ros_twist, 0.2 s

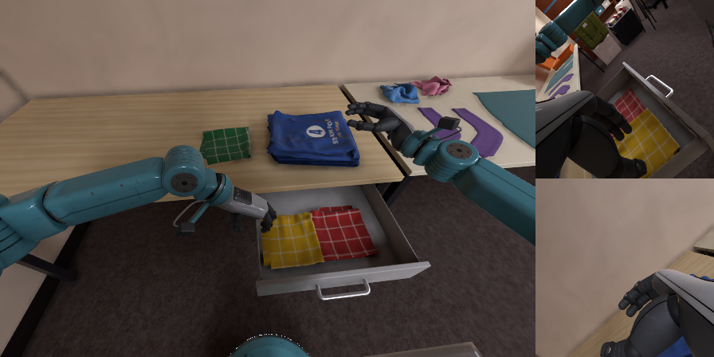R 588 -266 1050, 34 94 0, 94 -34 0, 50, tips 15 14 124, 21 79 126, 4 79 126. L 395 5 883, 0 1 -100, 0 100 1, 39, tips 15 -20 125, 21 -74 126, 4 -74 125. Base. Head -6 49. Camera 158 -9 1329, 66 -7 -75, -10 -99 0

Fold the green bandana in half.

right_twist: {linear: {x: 0.000, y: 0.000, z: 0.000}, angular: {x: 0.00, y: 0.00, z: 0.00}}
right_gripper: {position: 0.050}
right_thumb: {thumb_x: 0.000, thumb_y: 0.000, thumb_z: 0.000}
right_index: {index_x: 0.000, index_y: 0.000, index_z: 0.000}
right_middle: {middle_x: 0.000, middle_y: 0.000, middle_z: 0.000}
left_twist: {linear: {x: 0.000, y: 0.000, z: 0.000}, angular: {x: 0.00, y: 0.00, z: 0.00}}
left_gripper: {position: 0.039}
left_thumb: {thumb_x: 0.000, thumb_y: 0.000, thumb_z: 0.000}
left_index: {index_x: 0.000, index_y: 0.000, index_z: 0.000}
left_middle: {middle_x: 0.000, middle_y: 0.000, middle_z: 0.000}
cmd_vel: {linear: {x: 0.000, y: 0.276}, angular: {z: 0.00}}
head: {pan: 0.00, tilt: 0.00}
